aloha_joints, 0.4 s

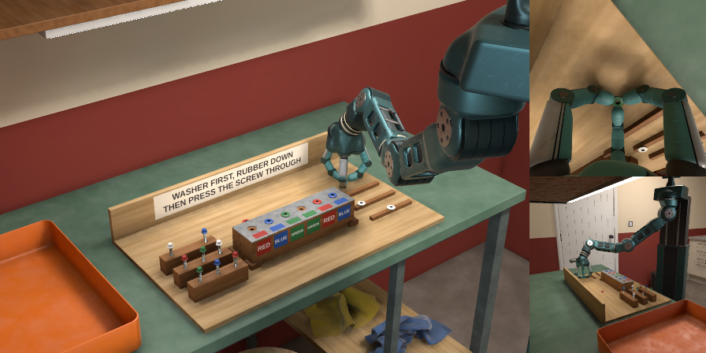R joints 53 46 54 26 -69 138, 472 -441 10, 0 0 -100, -97 22 0, 16, tips 0 -15 136, 14 8 136, -15 9 136. Torso joints 656. Base. Camera -156 1149 987, 41 -77 -49, -88 -47 -1
[0.920, 0.808, 0.935, 0.453, -1.211, 2.401, 0.11, 0.000, -0.015, 0.136, 0.014, 0.008, 0.136, -0.015, 0.009, 0.136, 0.656, 0.000, 0.000, 0.000]

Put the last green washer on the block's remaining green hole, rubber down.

[0.919, 0.809, 0.927, 0.453, -1.205, 2.399, 0.00, 0.000, -0.012, 0.134, 0.009, 0.005, 0.133, -0.010, 0.005, 0.133, 0.656, 0.000, 0.000, 0.000]
